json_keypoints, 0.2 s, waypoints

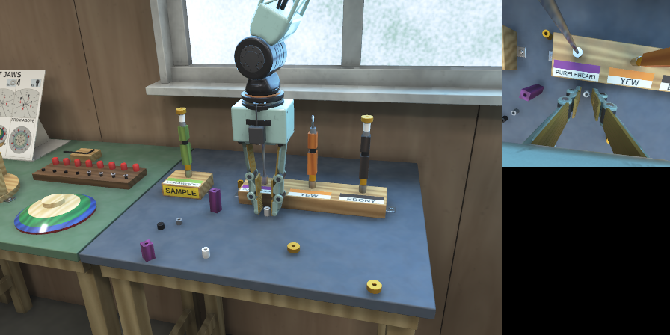R 792 -128 32, 0 0 -100, -100 1 0, 29. Base. Camera 562 721 515, 27 -87 -41, -96 -28 -5
{"arm": {"points": [792.1, -127.8, 151.7, 816.5, -128.2, 31.7, 767.6, -127.5, 31.8]}, "base": [0.0, 0.0, 0.000]}

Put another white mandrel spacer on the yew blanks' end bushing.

{"arm": {"points": [792.6, -127.6, 149.7, 806.5, -128.0, 29.7, 777.6, -127.7, 29.8]}, "base": [-0.2, 0.0, 0.000]}
